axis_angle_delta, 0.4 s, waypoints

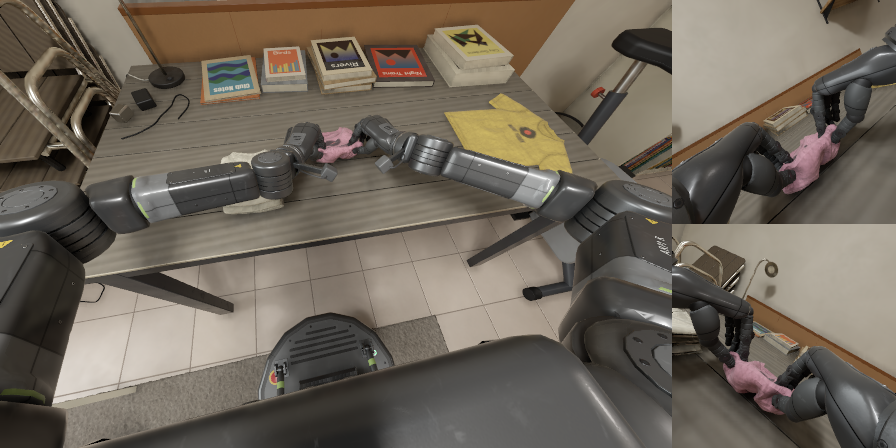R 601 -179 811, 43 35 -83, 81 25 53, 4, tips 16 34 125, 23 53 126, 3 54 126, -13 48 122, -27 49 109. L 600 -83 811, 42 -36 -83, -80 28 -53, 2, tips 16 -36 125, 22 -53 127, 3 -51 126, -13 -47 121, -28 -49 110. Base. Head -12 52. Camera 147 -17 1247, 45 -13 -88, -20 -98 3

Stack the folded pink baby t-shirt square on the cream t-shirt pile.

right position: 1.2 -0.2 4.5; rotation: 0.28 -0.96 -0.01 4.0; gripper: 0.0; thumb: 0.1 2.1 -0.7; index: -0.3 -1.5 -0.6; middle: 0.1 -0.7 -0.3; ring: 0.0 -0.1 0.0; little: 0.0 0.0 0.0
left position: 1.1 0.2 4.5; rotation: -0.33 -0.94 0.01 3.5; gripper: 0.0; thumb: 0.1 -2.0 -0.7; index: -0.2 1.5 -0.6; middle: 0.1 0.6 -0.3; ring: 0.0 0.0 0.0; little: 0.0 -0.1 -0.1
base: 0.0 0.0 0.0
